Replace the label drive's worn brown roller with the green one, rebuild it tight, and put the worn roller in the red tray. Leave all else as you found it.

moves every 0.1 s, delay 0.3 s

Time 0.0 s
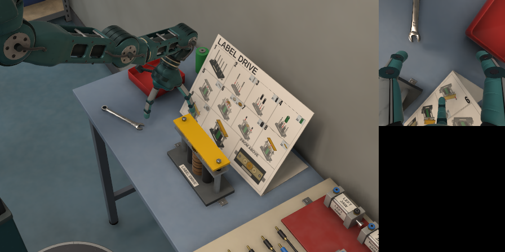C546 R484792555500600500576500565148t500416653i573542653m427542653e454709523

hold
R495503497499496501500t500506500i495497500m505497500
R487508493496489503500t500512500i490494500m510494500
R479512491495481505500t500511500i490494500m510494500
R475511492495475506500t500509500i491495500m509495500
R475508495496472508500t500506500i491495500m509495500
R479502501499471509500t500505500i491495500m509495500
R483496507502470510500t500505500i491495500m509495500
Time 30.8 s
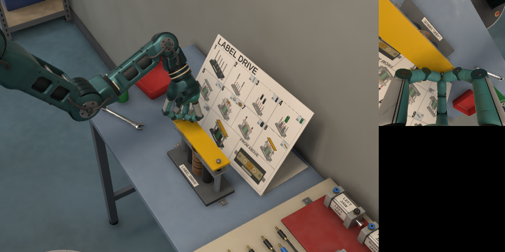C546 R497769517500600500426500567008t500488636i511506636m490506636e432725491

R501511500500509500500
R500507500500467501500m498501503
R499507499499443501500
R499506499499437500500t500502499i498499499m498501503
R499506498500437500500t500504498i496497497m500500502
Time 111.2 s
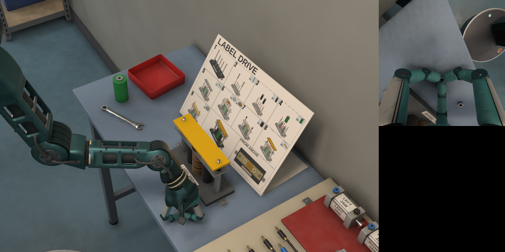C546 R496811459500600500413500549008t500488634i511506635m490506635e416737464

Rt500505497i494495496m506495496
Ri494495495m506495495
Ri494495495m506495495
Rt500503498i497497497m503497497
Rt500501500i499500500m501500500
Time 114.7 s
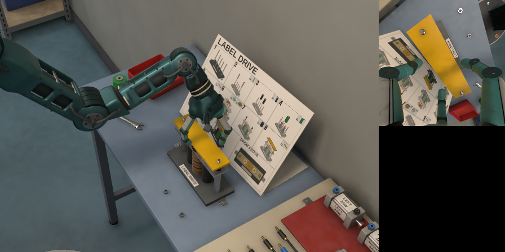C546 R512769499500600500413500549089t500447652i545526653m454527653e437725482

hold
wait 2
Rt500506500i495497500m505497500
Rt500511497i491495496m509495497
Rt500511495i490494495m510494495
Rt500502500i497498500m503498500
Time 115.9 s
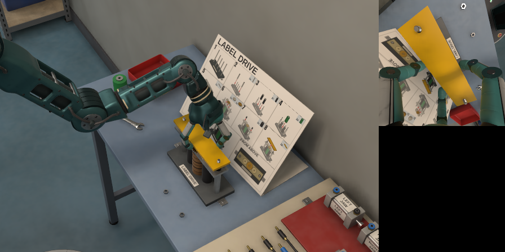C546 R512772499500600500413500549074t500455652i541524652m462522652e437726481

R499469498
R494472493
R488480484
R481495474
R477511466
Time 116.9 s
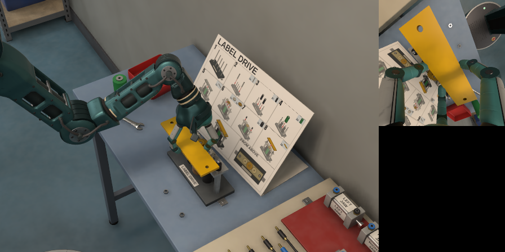C546 R501766483500600500413500549067t500461651i542524653m466519651e425733472

R489551484
R492550488
R495547493
R497540497
R499529499
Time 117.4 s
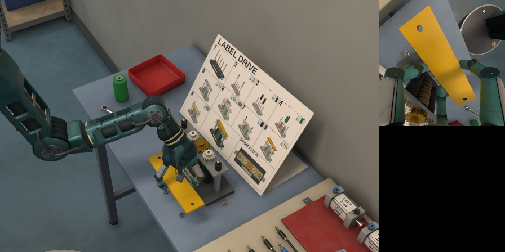C546 R494791472500600500413500549067t500461651i542524653m467519651e413738466

R500517500
hold
R500501500
hold
hold
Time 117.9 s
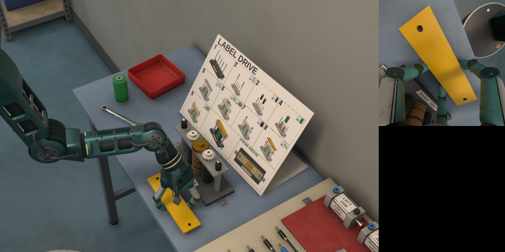C546 R493806471500600500413500549067t500461651i542524653m467519651e413738466

hold
Rt500505499i483490497m508496498
R500500500t500498500i490494499m501500500
R500499500t500491501i499499500m492504501
R500498500t500489501i502501500m490506501
R500494500t500489501i503501500m489506501
R499490500t500493500
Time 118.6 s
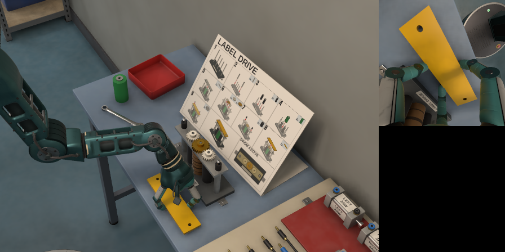C546 R493806471500600500413500549071t500458652i542524653m465520652e413738466

R499492500t500498500m498501500
Rt500501500
hold
hold
R501488500t500503500i498499500m502499500
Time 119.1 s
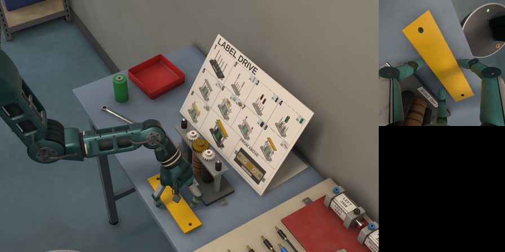C546 R492803471500600500413500549086t500448653i544526653m455526653e412738466

R501474501t500508498i493496497m507496498
R500462504t500512492i490494493m510494493
R500455509t500512490i490494491m510494491
R502452516t500511487i490494486m510494486
R503454523t500512491i490494490m510494490
R504459530i490494493m510494493
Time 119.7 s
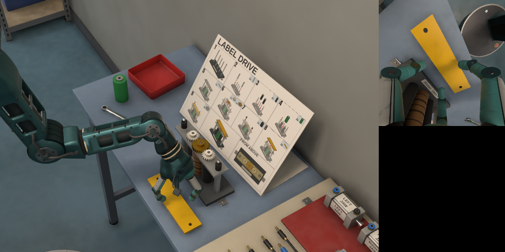C546 R493792472501600500413501549066t500459648i536521648m464521649e413738467

R504463536t500505498i491495498m509495498
R505469541i495497499m505497499
R505475545t500502499i497498500m504498500
R505482547t500505499
R505487549t500500499i496498499m504498499
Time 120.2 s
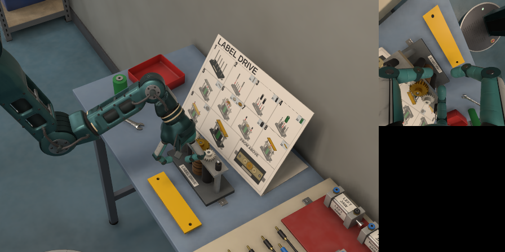C546 R494769486501600500413501549035t500473637i522512636m478513637e422734474

R505497547t500501500i499500500m501500500
R505505542t500501500i498499499m502499499
R503511528t500504499i496498498m504498498
R502512515t500501500i501500500m499500500
R501509505t500501501m498501501
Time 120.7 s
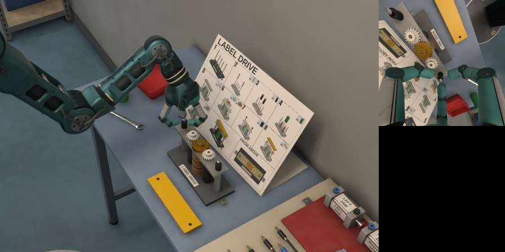C546 R497763511500600500413500549029t500475636i518511636m482511636e430728487

R500503501
hold
hold
hold
R500507500
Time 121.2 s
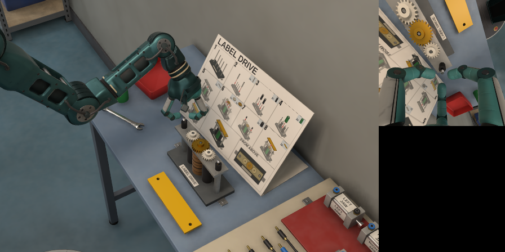C546 R497767517500600500413500549027t500477637i519511636m481511636e430727489

R500515500
R500520500
R500520500
R500518500
R500514500
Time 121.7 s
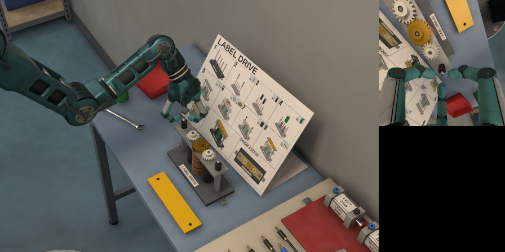C546 R497771517500600500413500549028t500477637i519511636m481511636e429728488

R500507500
hold
R500500499
hold
R500500500
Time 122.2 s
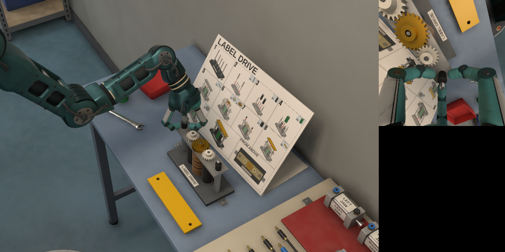C546 R497778517500600500413500549028t500477637i519511636m481511636e428728487

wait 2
Rt500506500i496498501m504498500
Ri492495501
Ri496498501m504497500
Rt500504500i495497500m504497500
Rt500504500i499500499m504497500
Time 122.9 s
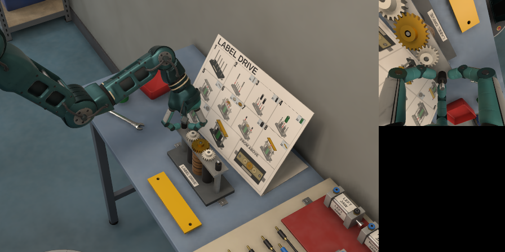C546 R497778517500600500413500549021t500482637i516509637m483510637e428728487

Rt500504500m504498500
Rt500500498i496498497m502499498
Rt500502497i493496496m505497496
Rt500502496i492495495m505497495
Ri493496496
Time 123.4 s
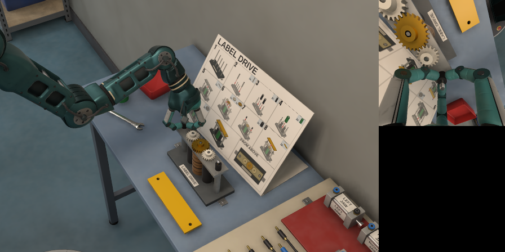C546 R497778517500600500413500549014t500485637i514508637m487508637e428728487

R500494500t500503498i494497496
R500484500
R501476500
R501472500
R500473498i494496496m505497496
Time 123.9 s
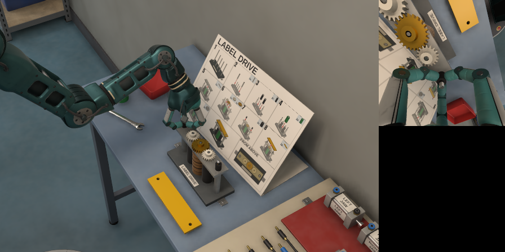C546 R497775517500600500413500549013t500485635i512507636m487507636e428728487

R499479495t500504498m506496496
R495491486t500503498m505497496
R490507473i495497496m504497497
R486520462t500502499
R484528458i495497497
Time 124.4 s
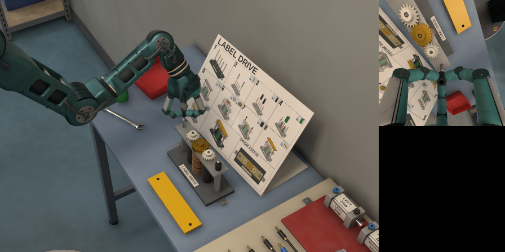C546 R497764514501600500413500549013t500485635i512507636m487507635e429728487

R484533458
R485536460
R486539463
R488542465
R489544470
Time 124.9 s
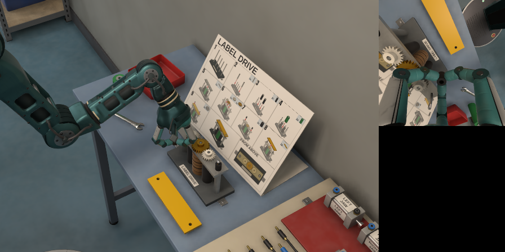C546 R489779493500600500413500549013t500485636i512507636m487507635e416736474

R491544477
R494539485t500504498i494496496m506496496
R498529494t500504497i493495495m507496495
R499518499i492495495m507495495
Rt500503498i494496496m506496496
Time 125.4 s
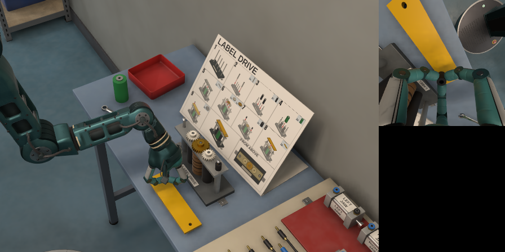C546 R484801479500600500413500549013t500485636i512507636m487507635e406739467

R500501500t500502499i495496497m504497497
Ri495496497m504497497
Ri495496497m504497497
Ri495496497m504497497
hold
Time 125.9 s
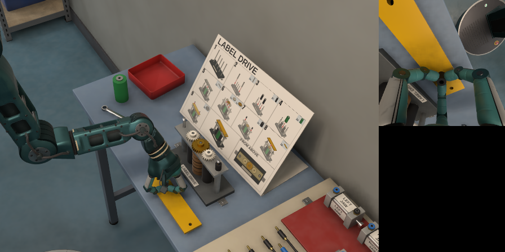C546 R484805479500600500413500549013t500485635i512507636m487507635e406739467

hold
R500500500t500501499i497498498m502498498
Rt500500499i499500500m501500500
Rt500499500i501500500m499500500
Rt500498500i502501500m499501500
Rt500498500i502501500m498501500
Rt500497500i503501500m497502500
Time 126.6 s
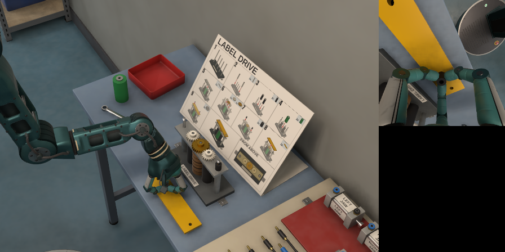C546 R484805479500600500413500549014t500484635i513507637m487508636e406739467

Rt500496500i505503500m495503500
Rt500496501
hold
Rm499501501
R500494500
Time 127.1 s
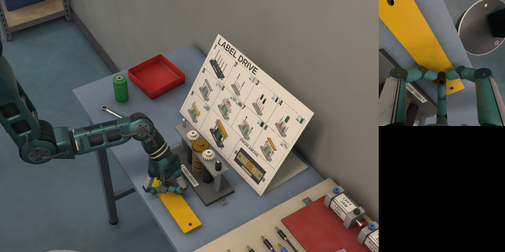C546 R484805479500600500413500549023t500480636i517510637m482510636e406739467

R500484500
R504472500
R511463499
R520458499
R527457499
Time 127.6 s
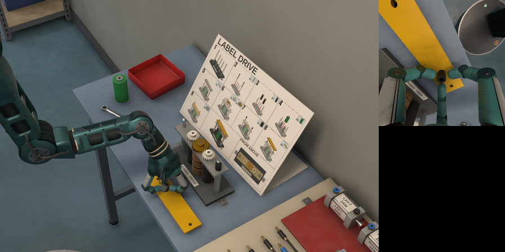C546 R484801479500600500413500549028t500478637i519511637m480511637e406739467

R532459499
R535461498
R537465498
R540468498
R540476497
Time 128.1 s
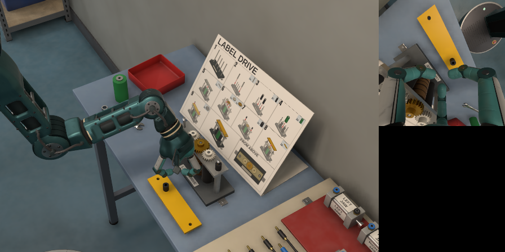C546 R496780478500600500413500549028t500478637i519511637m480511637e421735470

R539487497
R531503498
R521519500
R511527500
R504524500
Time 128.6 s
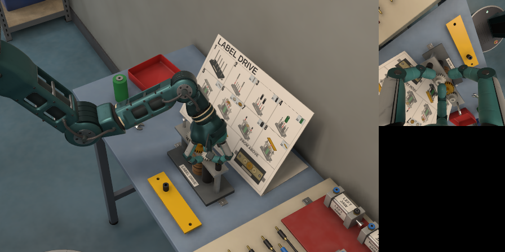C546 R517768477500600500413500549028t500478637i519511637m480511637e440726472

R500515500
R499507500
hold
hold
hold
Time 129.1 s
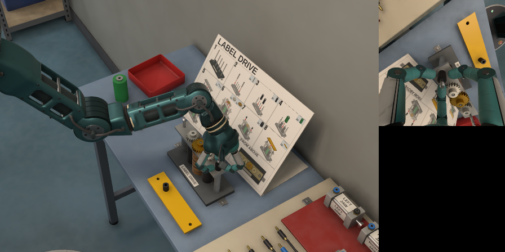C546 R521778477500600500413500549028t500478637i519511637m480511637e441725472

hold
Rt500506500i495497500m505497500
Rm509495500
Rm505497500
Rt500504500i495497500m505497500
Rt500504500m500500499
Rt500499499i499499499m502499499
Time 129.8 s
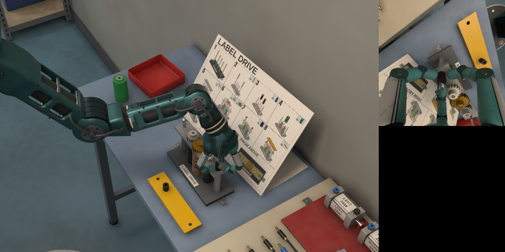C546 R521778477500600500413500549018t500483637i515509637m486508637e441725472

Rt500501497i496498496m505497496
Rt500503497i494497495m508495495
R500495500
R500486500m506496496
R500478499
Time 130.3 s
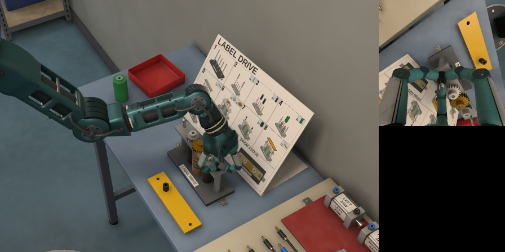C546 R521778477500600500413500549014t500484636i513507636m487507636e441725472

R500473499t500503498
R500474499
R499477499i494497496m507496495
R493489495t500504498
R485505489i494496496m507495495
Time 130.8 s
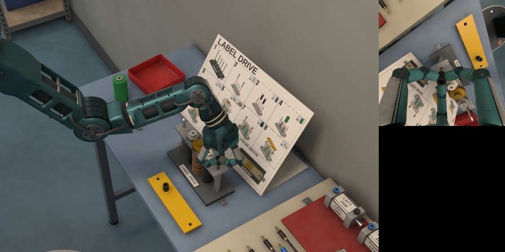C546 R521769477501600500413500549013t500485636i513507636m488507636e442724472

R477521483t500504497i493496495
R472531480m508495494
R471536480
R472539480
R474541481
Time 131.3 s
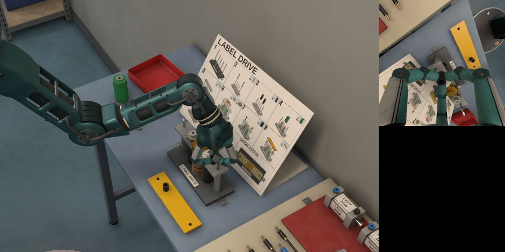C546 R514770472500600500413500549013t500485635i513507636m488507636e433730469

R475543482
R478543485
R482542488
R488535492
R494526496
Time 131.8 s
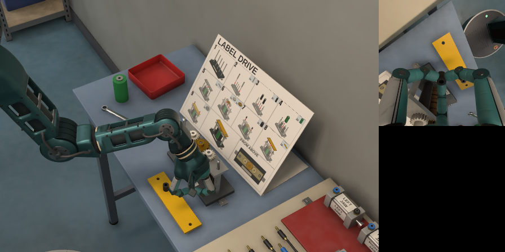C546 R500791462500600500413500549013t500485635i513507635m488507636e418737464

R499516499
hold
hold
R500500500
hold
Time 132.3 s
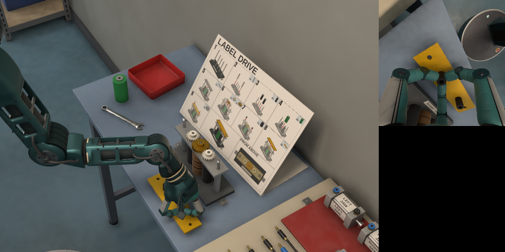C546 R496805459500600500413500549013t500485635i513507635m488507636e415737464

hold
Rt500502499i496498498m504497498
Rt500500501i499500500m501500500
Rt500499500i501500500m499500500
Rt500498500i502501500m498501500
Rt500498499
Rt500497500i502501500m498501500
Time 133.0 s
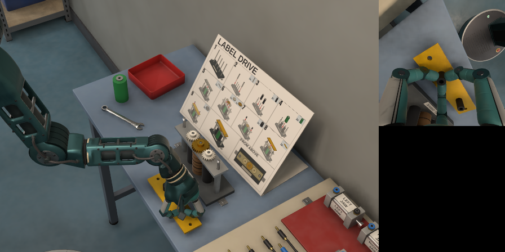C546 R496805459500600500413500549014t500484636i513507636m487507636e415737464

Rt500497500i503502500m497502500
Ri503502500m496502500
Rt500498501
hold
R500493500i501501501
R500482501
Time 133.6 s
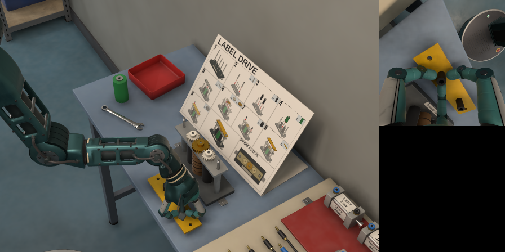C546 R496805459500600500413500549024t500480636i517510636m483510636e415737464

R501470507500499500500
R503461518500498500500
R505459528500498500500
R506462535500497501500
R507467540500497501500
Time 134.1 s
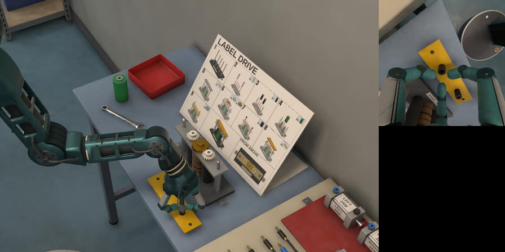C546 R496794462501600500412501547025t500479636i518510637m482510636e415737464

R508470543500497501500
R508473545500497500500
R508476547500497500500
R508481547
R508486547501498501500
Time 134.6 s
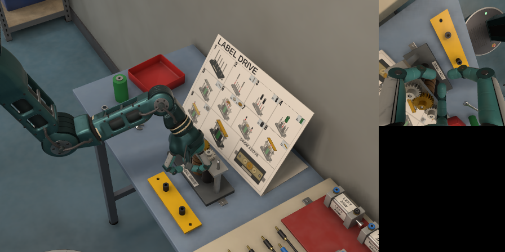C546 R500777483501600500410501543026t500479636i518510637m482510636e422734471

R507496540501498501500
R505507528500498500500
R503515514
R501518505
R500514501501500500500
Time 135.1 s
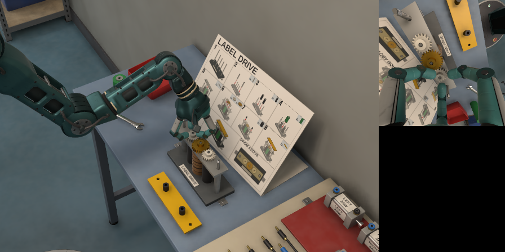C546 R503772505500600499408500539026t500479636i518510637m482510636e430729482

R500507500
R500502500
hold
hold
hold
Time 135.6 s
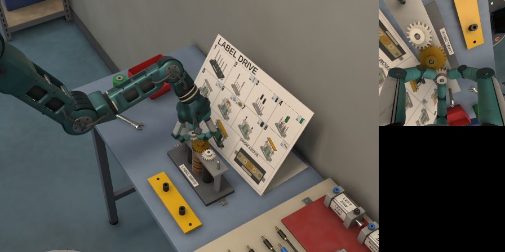C546 R504778506500600500408500539025t500479636i518510636m482510636e430729482

Rt500505500i496498500m504498500
hold
Rt500505500i496498500m504498500
Rt500504500i496498500m504498500
Rt500500499i499499499m501499499
Rt500502498i496497497m504497497
Rt500504496i493496494m507496494
Rt500505496i492495494m508495494
R500494500i493496495m507496495
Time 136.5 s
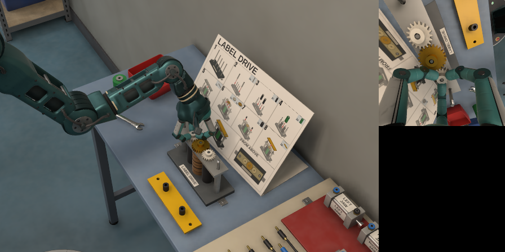C546 R504778506500600500408500539017t500484636i514508637m485508637e430729482

R500484499t500504498i493496496
R499473501
R497464504500501500500
R492465512
R484474523500501500500
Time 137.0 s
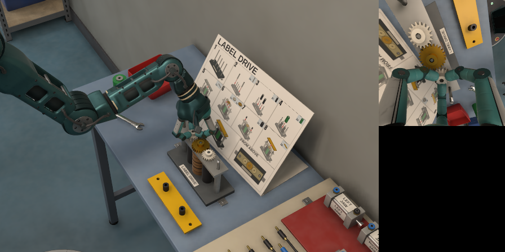C546 R504774506500600500408500539015t500484635i513508635m486508635e430729482

R477491532500502500500
R472508538
R471523538499502501500
R473533536500503501500
R478539531
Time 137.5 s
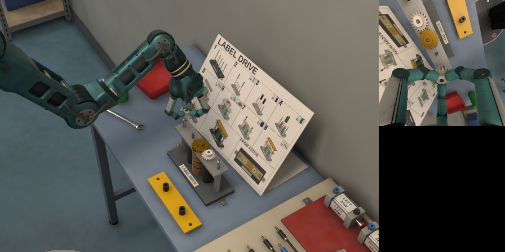C546 R496762516501600500409501542015t500484635i513508635m486508635e428728489

R480544528500502500500
R483547524500503500500
R486549520501503500500
R490550515501502500500
R492549510
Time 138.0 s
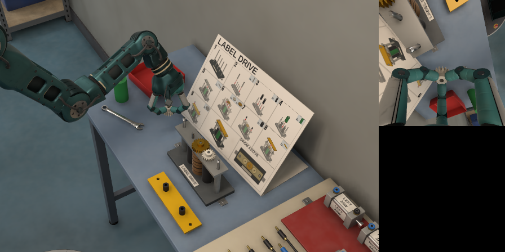C546 R483781534500600499411500545015t500484635i513508635m486508635e422728495

R495542505501501500500
R498531502
R500518501500501500500
R500507500
hold
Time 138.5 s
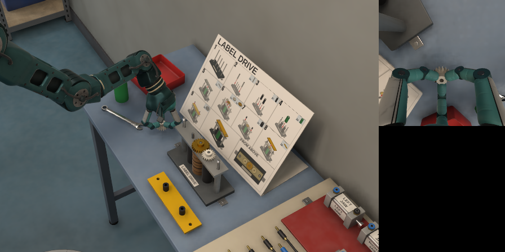C546 R479806539500600500412500548015t500484635i513508635m486508635e425724501

hold
hold
hold
R500501500t500502499i497498498m503497498
Rt500499500i499500500m501500500
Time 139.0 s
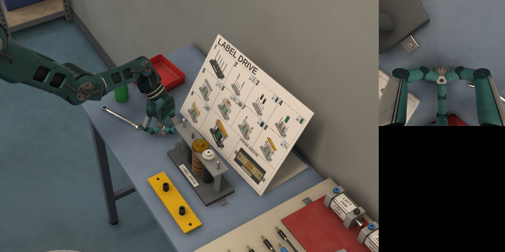C546 R479809540500600500413500549015t500484635i513508635m486508635e426723502

Ri501500500m499500500
Rt500498500i502501500m498501500
Rt500498500i502501500m498501500
Rt500497500i503502500m497502500
Rt500497500
hold
R500494500t500498501i502501501m498501501
R500483500
R501471499
R501462498
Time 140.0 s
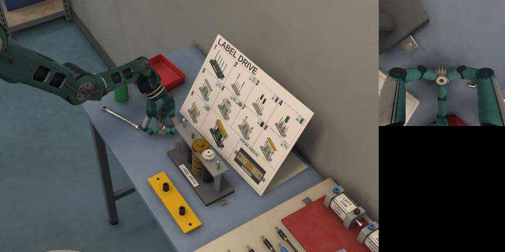C546 R479809540500600500413500549023t500480635i517510635m483510635e425723502

R503456495500501500500m500500501
R506452491t500500501
R510451485500501500500
R514453480500502500500
R518456475
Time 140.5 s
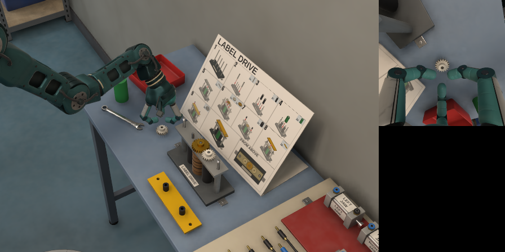C546 R480791538500600500413500549025t500479636i518510636m482511636e422728496

R521459471499502501500
R522463468499502501500
R523467465499502500500
R525471463500502500500
R527475461500502500500
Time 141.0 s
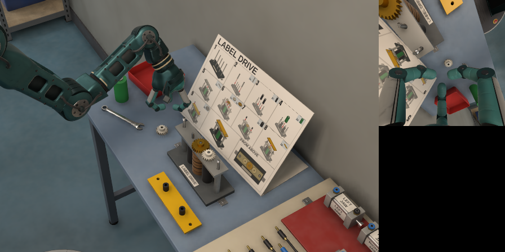C546 R488767526500600500414500552025t500479637i518510636m482510636e427727492

R528481459499502500500
R530487458499502500500
R529498458500502500500
R528511459
R523525466500501499500
